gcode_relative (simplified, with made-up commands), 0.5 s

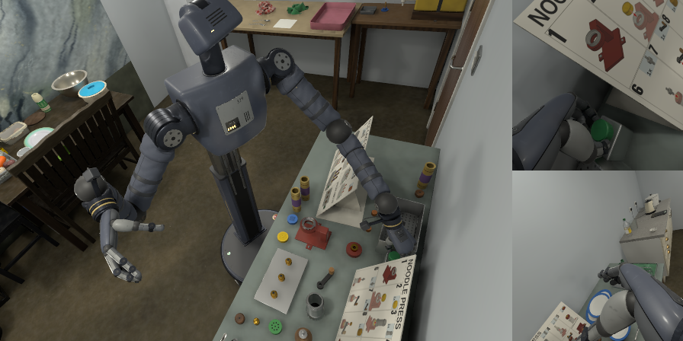R 400 -438 1384, 70 57 -44, 63 -77 1, 96, tips 15 -12 123, 21 106 124, 4 106 125, -13 107 122, -28 104 102. L 681 200 891, 0 0 -100, -98 18 0, 18, tips 16 -24 124, 15 -71 125, 7 -43 66, -9 -40 59, -21 -40 53. Base. Camera 850 -358 1963, -59 31 -74, 60 78 -15

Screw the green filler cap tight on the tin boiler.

T2 G91 G1 X-0.5 Y-0.2 Z-0.5 A0.1 B-0.1 C4.9 S23.1
T2 M100 (thumb) 0.1 16.7 3.0
T2 M100 (index) -1.8 -16.6 3.0
T2 M100 (middle) 0.0 0.0 1.6
T2 M100 (ring) 0.1 0.1 2.2
